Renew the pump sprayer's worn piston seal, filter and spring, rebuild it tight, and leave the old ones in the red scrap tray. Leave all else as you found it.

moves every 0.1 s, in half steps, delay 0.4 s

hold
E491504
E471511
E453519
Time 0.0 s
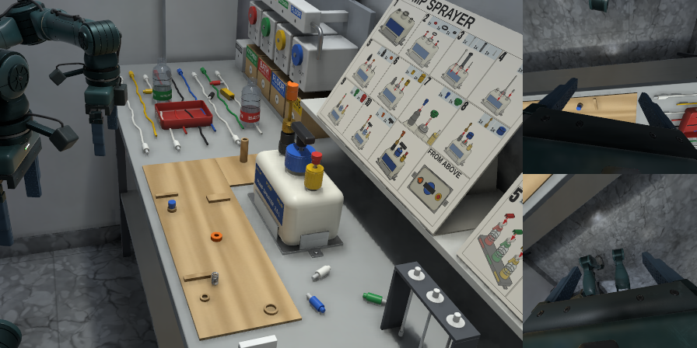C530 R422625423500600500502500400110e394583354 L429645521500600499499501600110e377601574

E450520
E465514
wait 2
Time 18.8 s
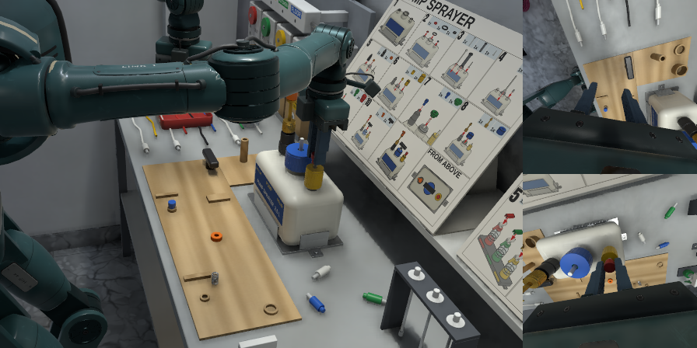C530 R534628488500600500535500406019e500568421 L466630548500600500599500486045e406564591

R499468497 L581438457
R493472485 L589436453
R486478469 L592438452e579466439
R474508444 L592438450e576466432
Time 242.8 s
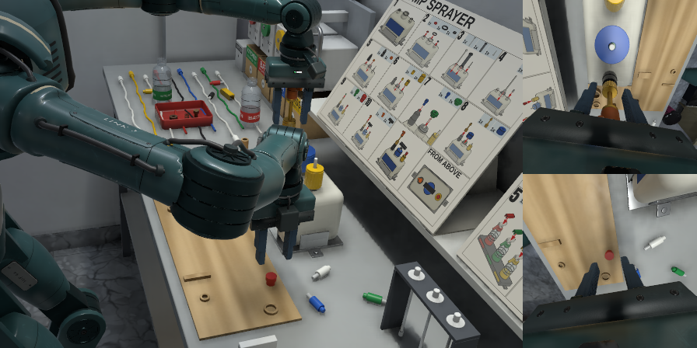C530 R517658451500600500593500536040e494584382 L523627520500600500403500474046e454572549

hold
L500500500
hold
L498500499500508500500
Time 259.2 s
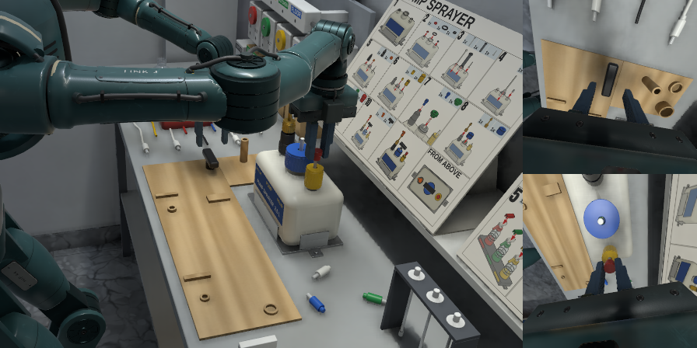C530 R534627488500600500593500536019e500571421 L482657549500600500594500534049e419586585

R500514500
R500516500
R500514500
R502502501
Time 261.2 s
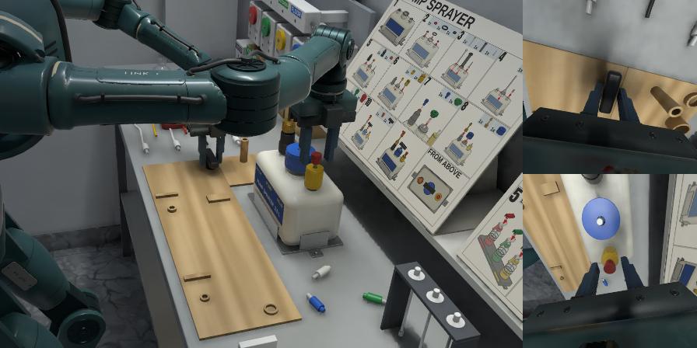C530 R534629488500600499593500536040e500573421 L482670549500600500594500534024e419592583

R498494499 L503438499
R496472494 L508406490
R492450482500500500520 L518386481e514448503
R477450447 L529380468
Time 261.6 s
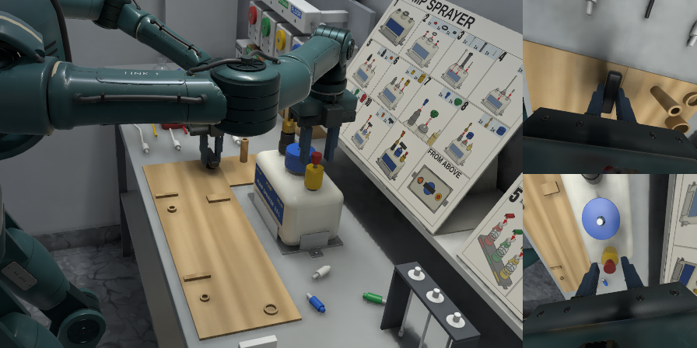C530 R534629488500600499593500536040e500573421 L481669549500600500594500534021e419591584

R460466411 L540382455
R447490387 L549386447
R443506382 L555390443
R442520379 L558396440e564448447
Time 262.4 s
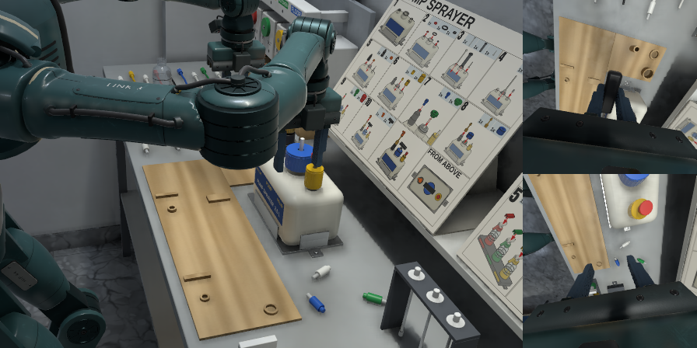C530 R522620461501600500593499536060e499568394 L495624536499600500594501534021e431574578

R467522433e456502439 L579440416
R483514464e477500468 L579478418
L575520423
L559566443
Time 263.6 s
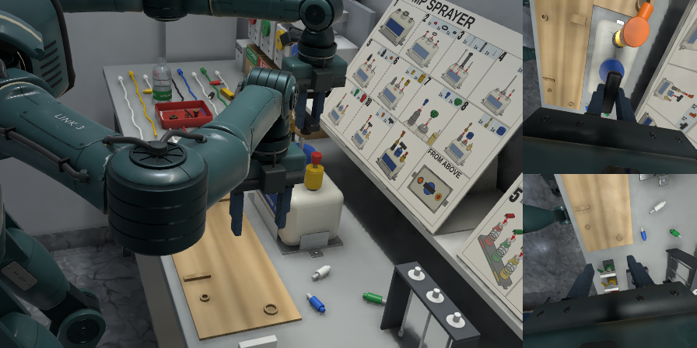C530 R508629431500600500593500536060e482572360 L530621500500600500594500534021e460568527

L498502506
L497504509
L496504511
L497502509
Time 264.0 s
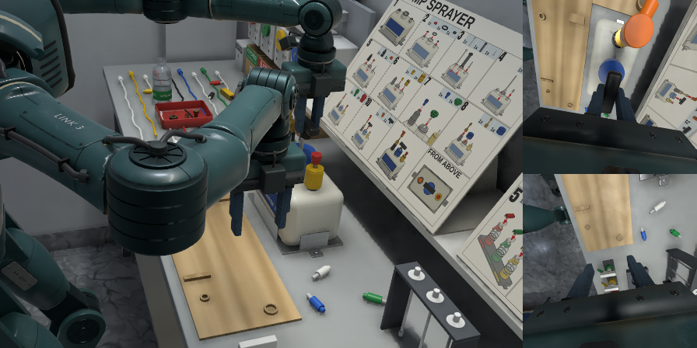C530 R508629431500600500593500536060e482572360 L530622500500600500594500534021e460570527

L497502509
L497506508
L498508506
L499510502
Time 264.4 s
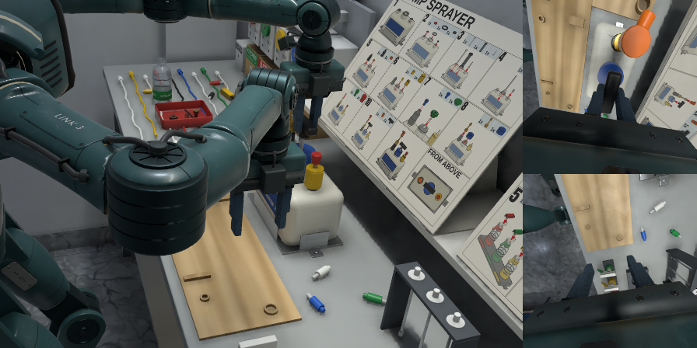C530 R508629431500600500593500536060e482572360 L529622502500600500594500534021e460570530

L500512500
Re501500498 L500512500e500498500
L500510500
L500508500
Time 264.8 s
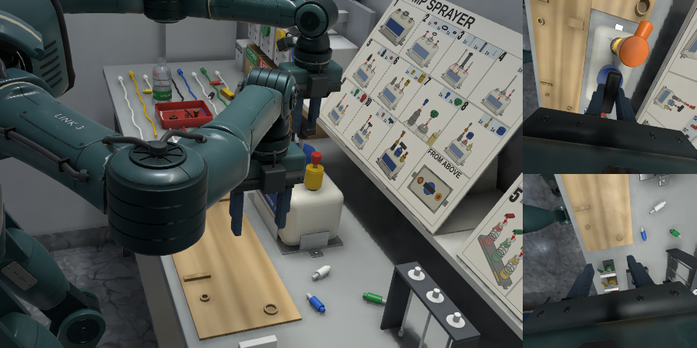C530 R508629431500600500593500536060e482572360 L529624504500600500594500534021e459571532

L500512500
L500512500
L500510500
L500510500
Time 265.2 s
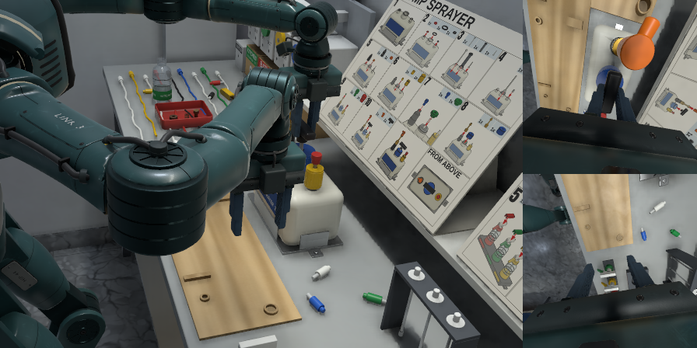C530 R508629431500600500593500536060e482572360 L529626504500600500594500534021e459571532

R500500500 L500514500
L500518500
L500524500
L502528501
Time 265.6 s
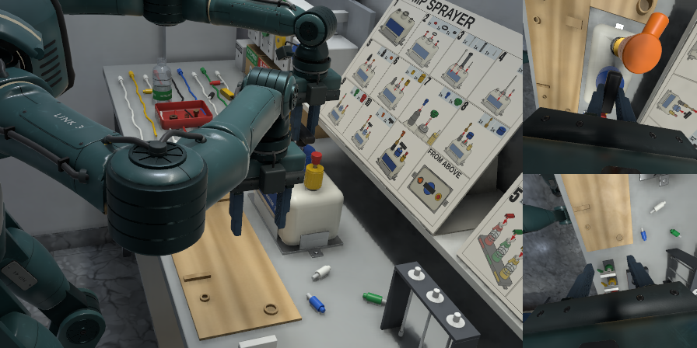C530 R508628431500600500593500536060e482572360 L529628504500600500594500534021e459572532

L502532501
L500532500
L504502501
L502502501
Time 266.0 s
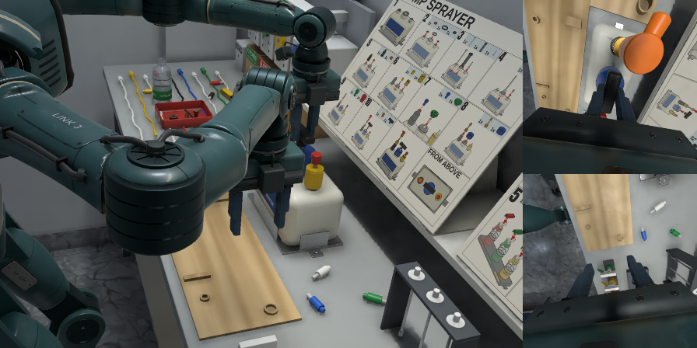C530 R507628431500600500593500536060e482572360 L529628503500600500594499534021e459572532

hold
L498504499
hold
hold
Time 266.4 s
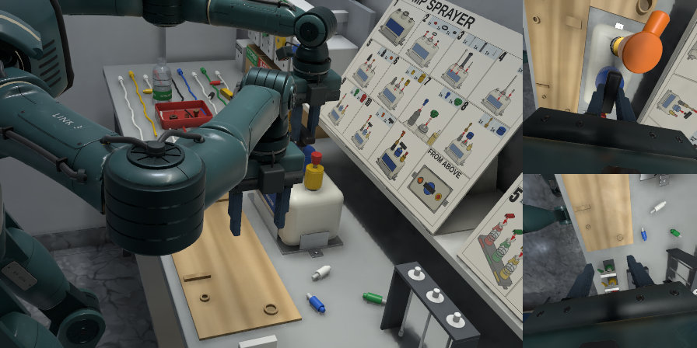C530 R508629431500600500593500536060e482572360 L529628504500600500594500534021e459573531

L498504499
hold
hold
L500506500500500500527
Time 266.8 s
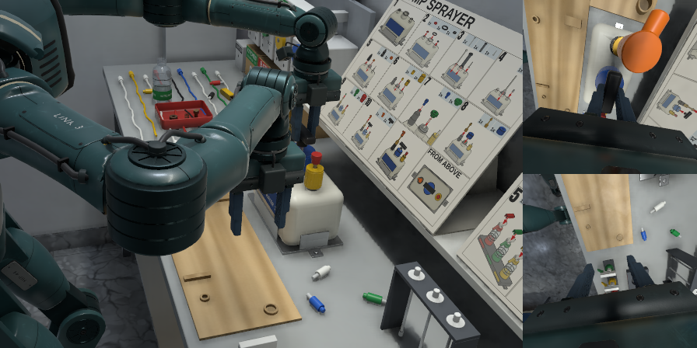C530 R508628431500600500593500536060e482572360 L529628504500600500594500534021e459573531

hold
hold
hold
hold
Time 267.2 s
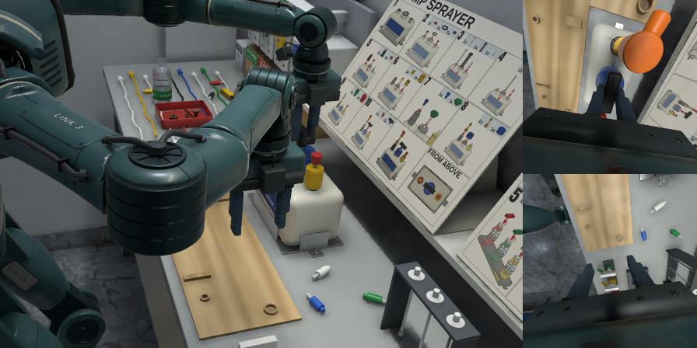C530 R508628431500600500593500536060e482572360 L529628503500600500594500534021e459573532

hold
hold
L500498500
L500494500
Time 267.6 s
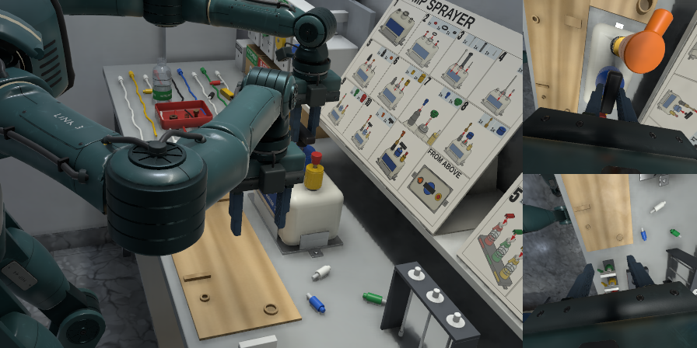C530 R508629431500600500593500536060e482572360 L529629503500600500594500534029e459573532

L500470500
L497440501500500500512
L489410507
L477394515
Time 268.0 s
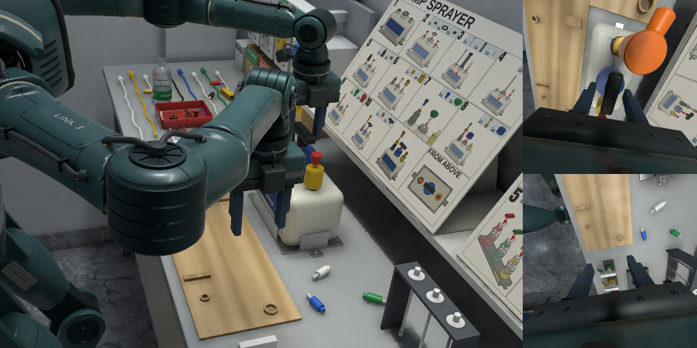C530 R508629431500600500593500536060e482572360 L529629503500600500594500534048e459573532

L457400531e480448561
L434420546e467458590
L416458563499500502500e453480613
L405492570e442506619
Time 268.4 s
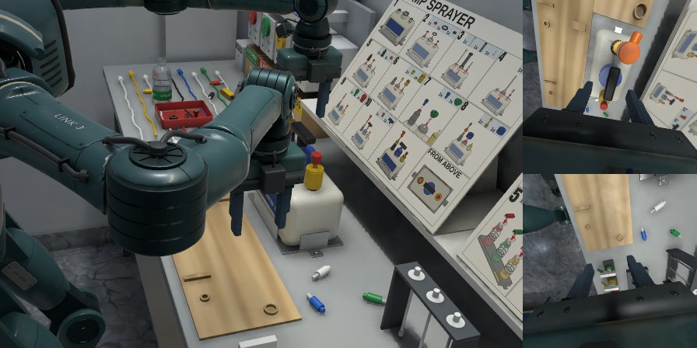C530 R508629431500600500593500536060e482572360 L528617504500600500594500534060e459567533

L402522571e436524613
L405542570e429530602
L407556569
L410562566
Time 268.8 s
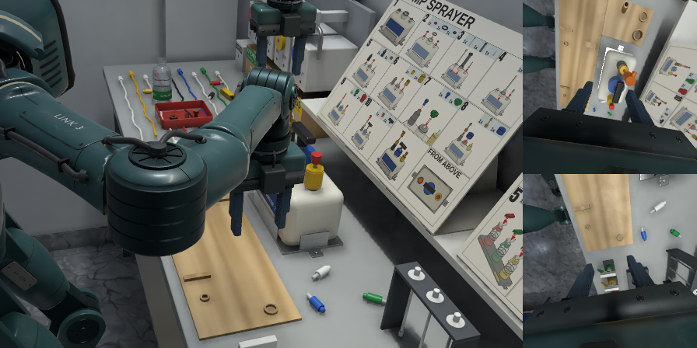C530 R508628431500600500593500536060e482572360 L513600515501600500594499534060e452559551

L412568562
L414572561
L419574560
L425572554
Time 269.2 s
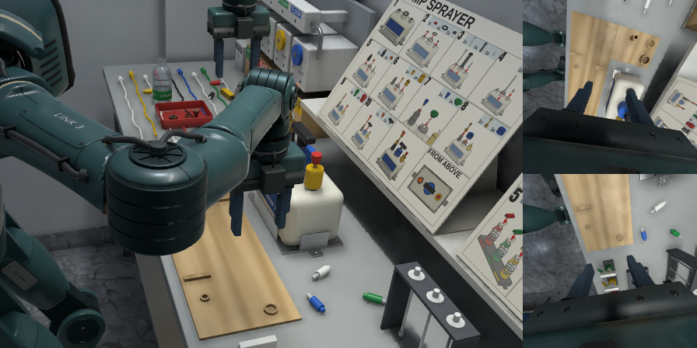C530 R508629431500600500593500536060e482572360 L492608530501600500594499534060e436565574

L440560542
L458544529
L477524515
hold
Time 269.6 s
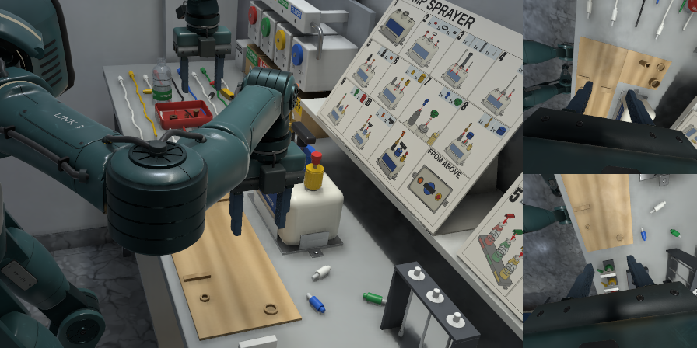C530 R508629431500600500593500536060e482572360 L474623542501600500594499534060e418573587

hold
hold
hold
hold
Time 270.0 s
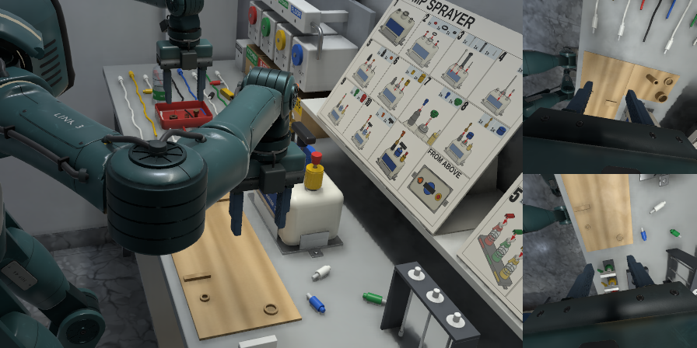C530 R508628431500600500593500536060e482572360 L466631548500600500594500534060e406577592

hold
hold
hold
hold
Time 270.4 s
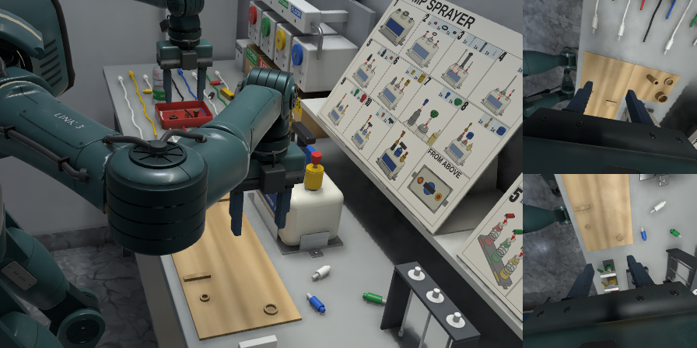C530 R508629431500600500593500536060e482572360 L466631548500600500594500534060e406577592

hold
hold
hold
hold
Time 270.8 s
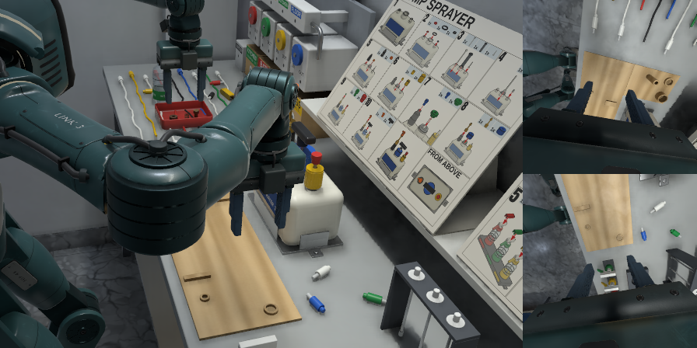C530 R508629431500600500593500536060e482572360 L466631548500600500594500534060e406577592

hold
hold
hold
hold
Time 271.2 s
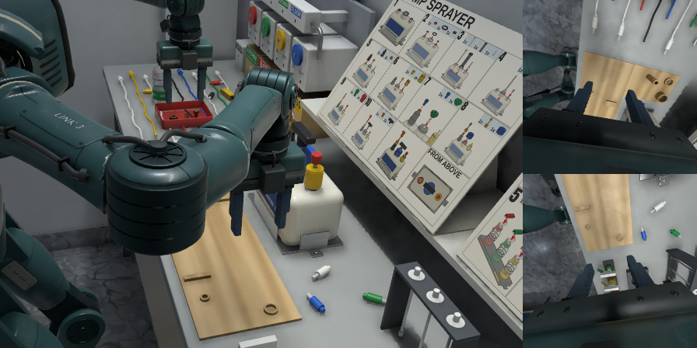C530 R508629431500600500593500536060e482572360 L467631548500600500594500534060e406577592

hold
hold
hold
hold
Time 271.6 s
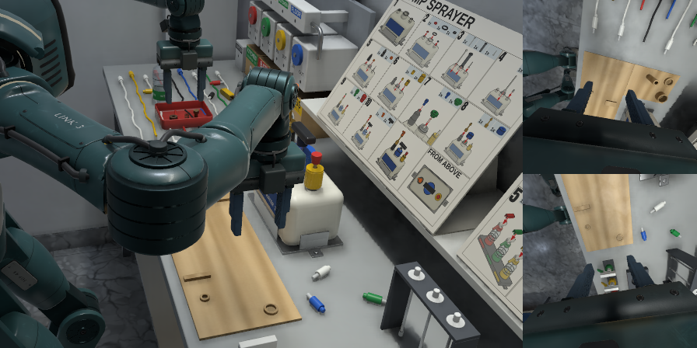C530 R508629431500600500593500536060e482572360 L467631548500600500594500534060e406577592

done
